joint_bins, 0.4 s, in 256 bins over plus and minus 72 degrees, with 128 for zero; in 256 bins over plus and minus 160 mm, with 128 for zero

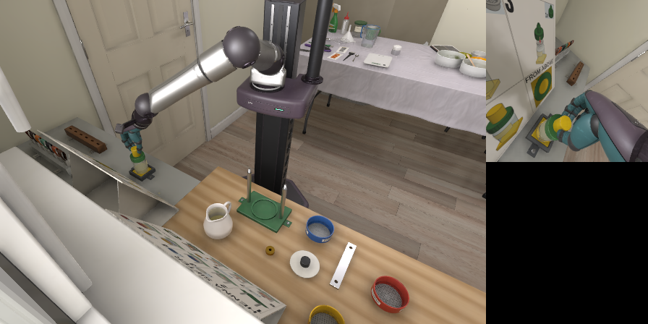R joints -6 66 -56 93 30 27 50, 475 -362 123, 0 0 -100, -11 -99 0, 22, tips 15 26 125, 21 65 126, 4 62 126, -13 57 121, -27 59 109. Torso joints 718. Base. Camera 1053 343 771, -69 -31 -66, -41 91 0

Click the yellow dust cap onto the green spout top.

128 128 128 128 128 128 128 69 127 117 130 129 137 130 128 133 129 128 130 128 128 130 128 128 128 128 128
